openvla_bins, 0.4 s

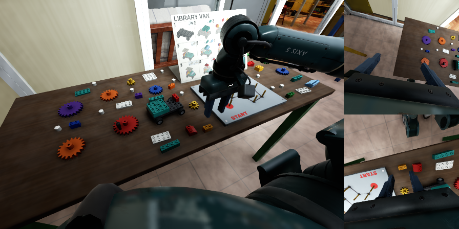R 130 -12 425, 0 69 72, -91 29 -28, 40. L -505 -7 87, -24 21 95, 91 -29 29, 110. Base. Head -24 46. Camera 398, 0 -70 -72

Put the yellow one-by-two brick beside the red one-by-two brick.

128 147 148 128 128 128 93 128 128 128 128 128 128 255 128 128 128 128 128
